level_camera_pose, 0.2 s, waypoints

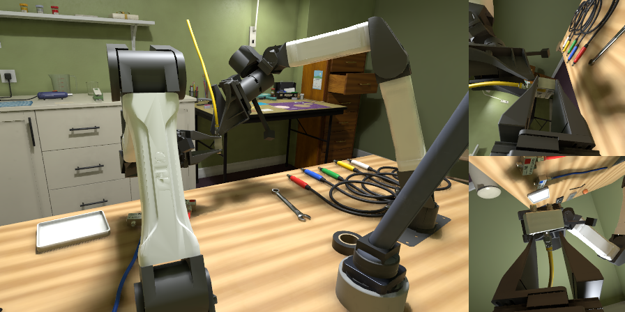R -34 180 753, -72 44 -54, 52 -17 -84, 39. L -38 203 714, 84 1 55, 9 98 -15, 27. Camera 363, 1 31 95, 100 -2 0
R492545438428544446552483416039 L491551429584501555509598485027

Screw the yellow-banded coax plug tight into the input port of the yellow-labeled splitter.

R493545436431542441557482420038 L491551429584501555509598485017
